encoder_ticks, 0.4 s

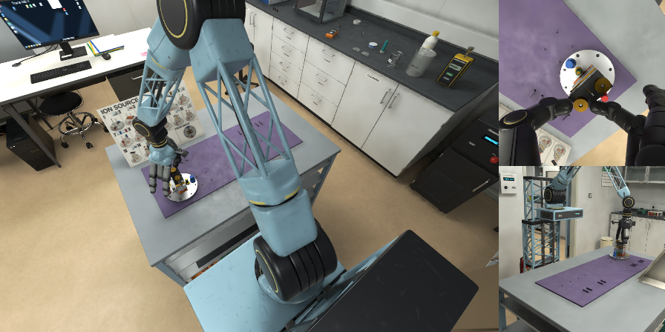R joints 9 40 22 112 -26 33 -97, 658 88 125, 0 -1 -100, -61 79 0, 26, tips 0 -27 157, 30 110 167, 0 23 159, -30 112 167. Torso joints 630. Base. Camera 0 160 913, 49 -36 -80, -59 -81 0
2145,2498,2293,3328,1752,2425,944,26,0,-27,157,30,110,167,0,23,159,-30,112,167,630,0,0,2048

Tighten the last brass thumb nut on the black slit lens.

2183,2507,2340,3329,1700,2435,798,18,0,-22,157,30,122,160,0,18,158,-30,121,160,630,0,0,2048
